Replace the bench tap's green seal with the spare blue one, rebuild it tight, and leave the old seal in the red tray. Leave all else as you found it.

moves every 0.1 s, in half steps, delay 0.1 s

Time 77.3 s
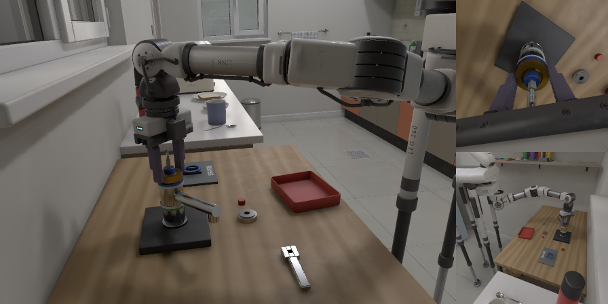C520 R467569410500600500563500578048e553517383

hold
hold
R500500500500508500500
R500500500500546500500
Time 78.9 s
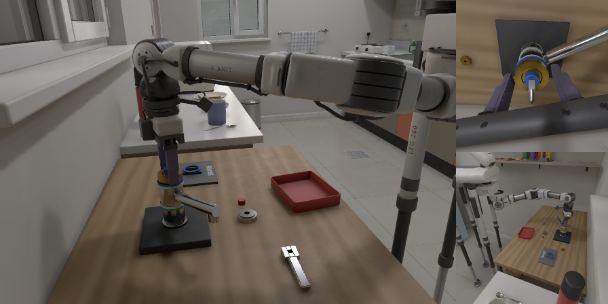C520 R467568410499600500528500404058e552523382

R500500500500618500500
R500500500500616500500
R500500500500616500500
R500500500500618500500
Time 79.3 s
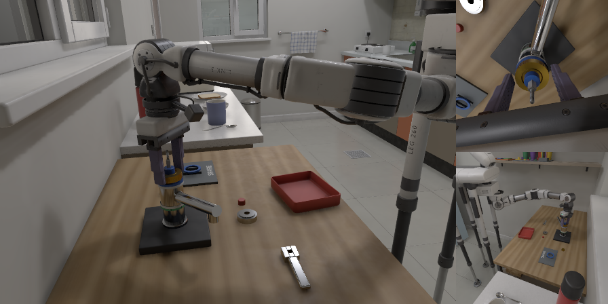C520 R467569410499600500448500415058e552524381

R500500500500618500500
R500500500500618500500
R500500500500618500500
R500500500500618500500
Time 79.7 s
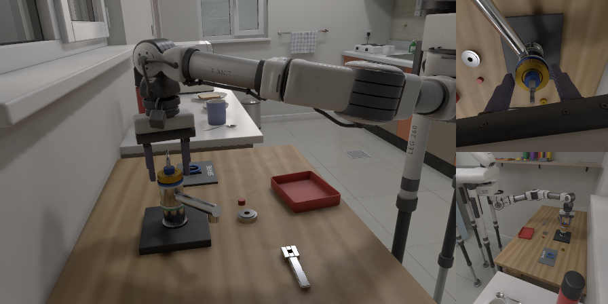C520 R467568410499600500402499481058e552525381

R500500500498618499500
R500500500498618499500
R500500500500618500500
R500500500500618500500
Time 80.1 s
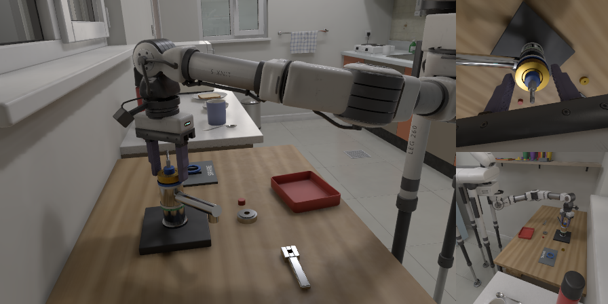C520 R467569410499600499420500560058e552526381

R500500500500618500500
R499500502500618500500e495514502
R498500499501610498500
R500502500500570500500
